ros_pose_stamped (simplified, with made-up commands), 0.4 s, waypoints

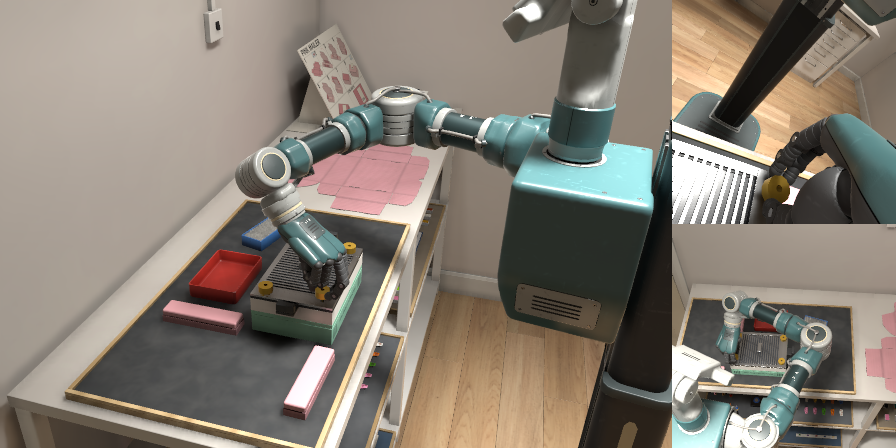R 406 23 122, 0 -1 -100, -99 10 0, 19, tips 15 29 124, 23 62 125, 7 63 125, -10 43 56, -22 42 51. Base. Camera 20 855 743, 35 -81 -48, -91 -41 2
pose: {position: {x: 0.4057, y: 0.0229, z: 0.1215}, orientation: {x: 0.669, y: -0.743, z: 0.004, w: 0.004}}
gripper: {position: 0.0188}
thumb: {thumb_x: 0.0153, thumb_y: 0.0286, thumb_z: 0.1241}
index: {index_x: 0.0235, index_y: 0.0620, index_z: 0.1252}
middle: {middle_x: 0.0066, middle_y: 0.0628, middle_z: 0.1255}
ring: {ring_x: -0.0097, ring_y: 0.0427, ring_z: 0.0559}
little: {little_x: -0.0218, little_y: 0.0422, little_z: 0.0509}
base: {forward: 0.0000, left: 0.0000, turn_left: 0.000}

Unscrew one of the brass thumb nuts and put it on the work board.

pose: {position: {x: 0.4298, y: 0.0017, z: 0.1465}, orientation: {x: 0.561, y: -0.828, z: 0.002, w: 0.005}}
gripper: {position: 0.0037}
thumb: {thumb_x: 0.0168, thumb_y: 0.0390, thumb_z: 0.1216}
index: {index_x: 0.0224, index_y: 0.0564, index_z: 0.1234}
middle: {middle_x: 0.0065, middle_y: 0.0584, middle_z: 0.1239}
ring: {ring_x: -0.0102, ring_y: 0.0423, ring_z: 0.0560}
little: {little_x: -0.0213, little_y: 0.0418, little_z: 0.0511}
base: {forward: -0.0001, left: -0.0001, turn_left: 0.000}
